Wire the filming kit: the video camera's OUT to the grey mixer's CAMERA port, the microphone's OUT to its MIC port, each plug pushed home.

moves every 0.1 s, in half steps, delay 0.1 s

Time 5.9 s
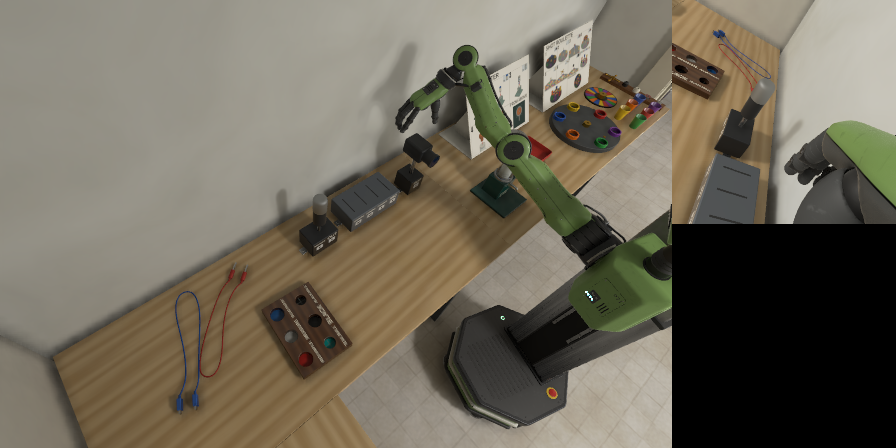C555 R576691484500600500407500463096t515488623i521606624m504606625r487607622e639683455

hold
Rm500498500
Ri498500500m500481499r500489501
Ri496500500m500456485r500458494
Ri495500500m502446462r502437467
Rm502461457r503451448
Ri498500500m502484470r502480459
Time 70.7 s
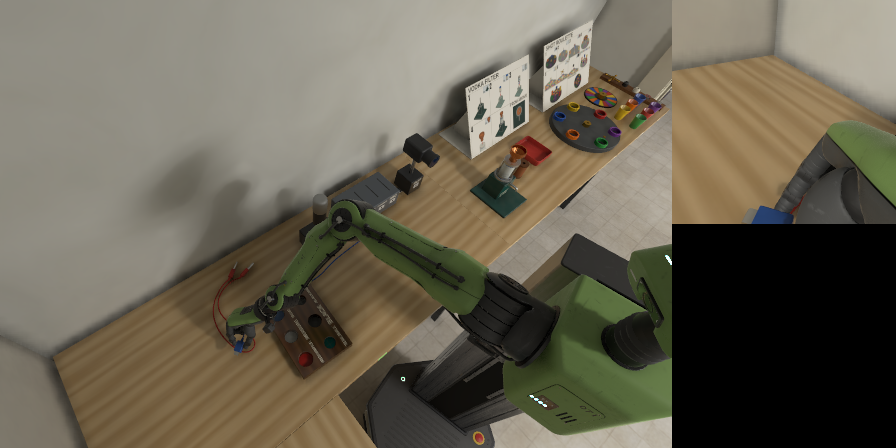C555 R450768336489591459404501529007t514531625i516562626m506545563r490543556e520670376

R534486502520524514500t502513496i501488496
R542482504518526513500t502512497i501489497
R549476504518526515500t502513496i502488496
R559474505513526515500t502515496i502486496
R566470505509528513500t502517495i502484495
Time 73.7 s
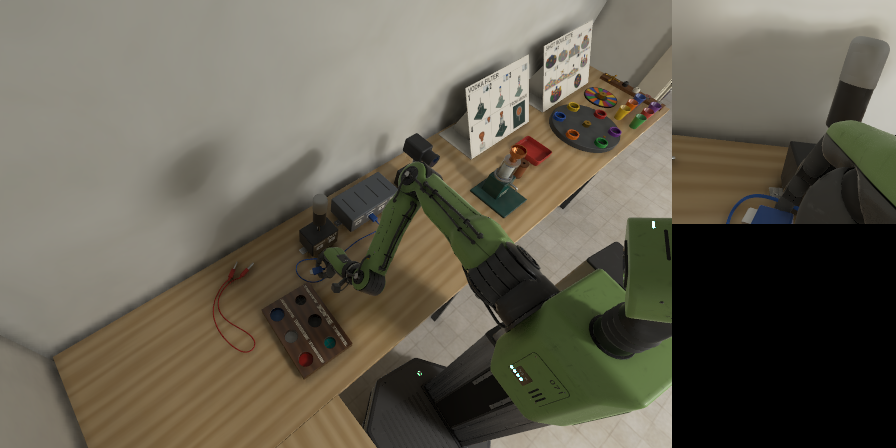C555 R507756393458590508475480595007t515532625i516563627m506545562r490543556e569679415

B500500414
B500500414
R500498500 B500500414
B500500416
R500498500500502500500 B500500418
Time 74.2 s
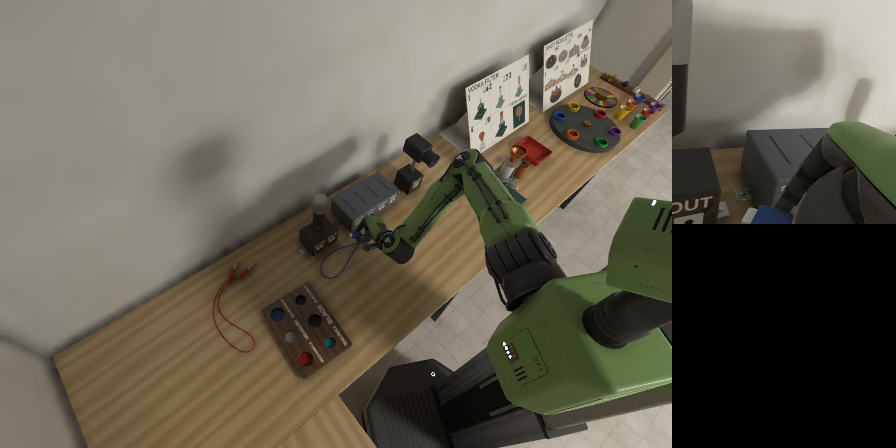C555 R539756425462590521505480598007t515532625i516563627m506545562r490543556e605678427

B500500421
R501498498500500500500 B500500425
B500500429
R498498499 B500500435
B500500441
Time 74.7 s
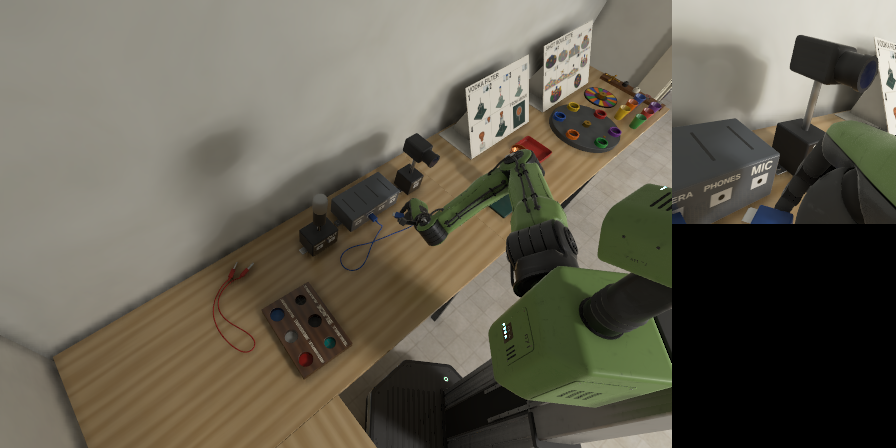C555 R576756445469590531533480592007t515532625i516563627m506545562r490543556e639678428

B500500448
B500500456
R498500499 B500500463
B500500471
B500500479
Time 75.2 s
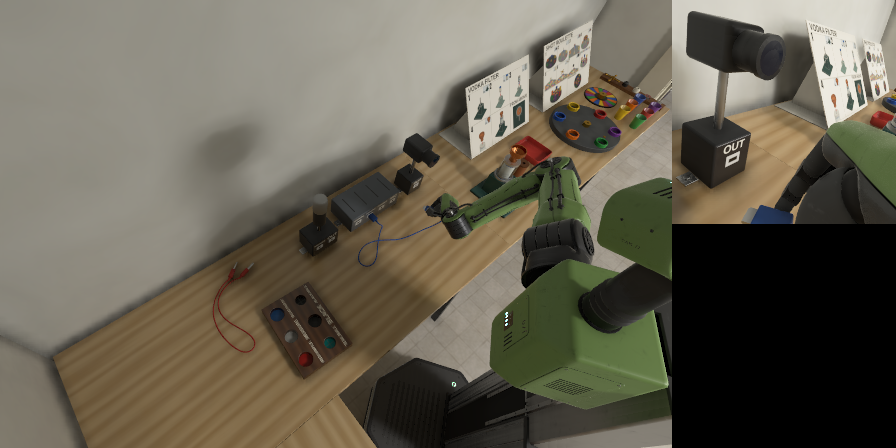C555 R602756451476590536549480585007t515532625i516563627m506545562r490543556e661679423

R498498499 B500500488
R496498500
hold
hold
hold
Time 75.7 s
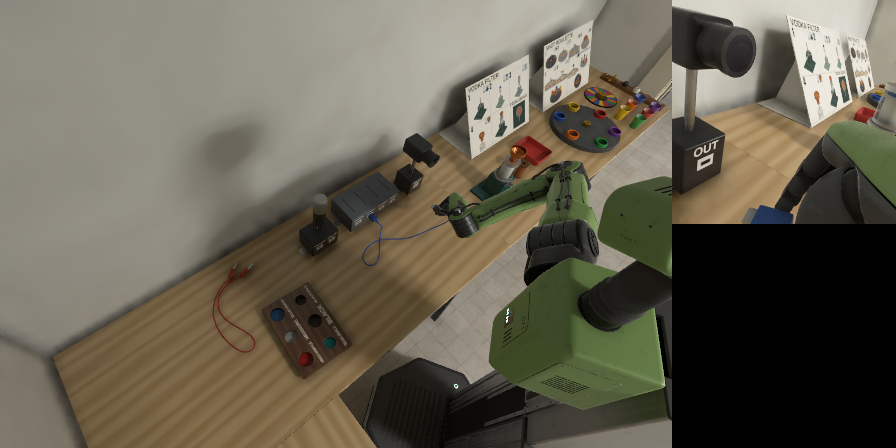C555 R607756452477590537553480583007t515532625i516563627m506545562r490543556e666679421

R508514545507518514500
R516532591509536528500
R510552610506540531500t502513496
R499560598500532524500t502515496i502486496
R497542560498518514500t502516495i502484495
